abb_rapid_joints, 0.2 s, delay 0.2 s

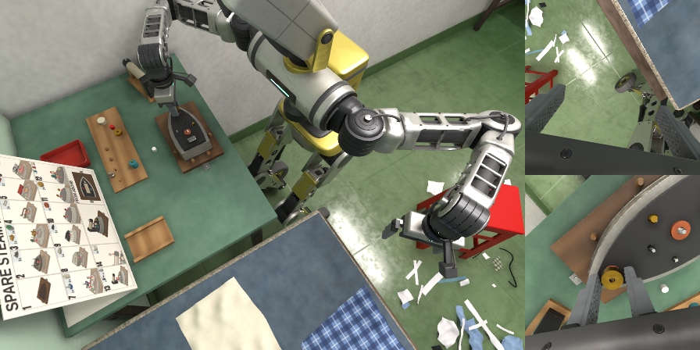R joints 80 70 -70 130 -86 100 -89, 328 -260 102, 0 0 -100, 51 86 0, 29. L joints 90 144 -71 133 -77 104 -155, 90 479 147, 0 0 -100, 57 -82 0, 110. Torso joints 372. Base. Camera 463 395 863, -25 -35 -90, -79 61 -1
T_ROB_R: MoveAbsJ [79.6,70.0,-70.3,130.3,-86.4,99.7,-89.1], vmax, fine, tool0;
T_ROB_R: g_MoveTo 29.4;
T_ROB_L: MoveAbsJ [90.0,144.4,-71.1,132.6,-76.8,103.9,-155.2], vmax, fine, tool0;
T_ROB_L: g_MoveTo 110.0;
Set_torso [372.0];
Set_base [0.0,0.0,0.0];

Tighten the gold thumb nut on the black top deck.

T_ROB_R: MoveAbsJ [79.8,70.2,-70.7,130.3,-86.4,99.4,-137.4], vmax, fine, tool0;
